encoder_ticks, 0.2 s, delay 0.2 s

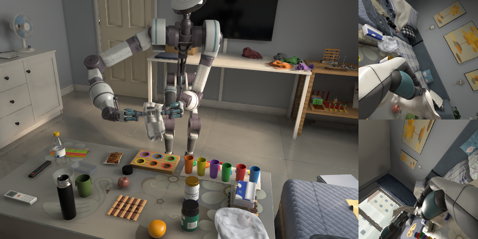R joints 66 64 -65 92 33 40 112, 714 -265 352, 8 99 6, 98 -9 18, 0, tips 20 48 154, 26 65 155, 9 54 88. L joints 32 -13 -20 109 4 -30 84, 733 -157 371, 50 -87 1, -85 -49 20, 0, tips 21 -49 154, 25 -66 156, 9 -56 79. Torso joints 347. Camera 2145 -167 967, -91 7 -41, 6 100 3
2796,2780,1307,3094,2428,2507,3325,0,20,48,154,26,65,155,9,54,88,2414,1900,1823,3292,2092,1705,2999,0,21,-49,154,25,-66,156,9,-56,79,347

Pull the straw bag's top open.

2796,2779,1307,3094,2427,2507,3325,0,25,84,137,32,28,136,9,54,81,2414,1900,1823,3292,2092,1705,2999,0,25,-86,137,32,-30,138,9,-56,79,347
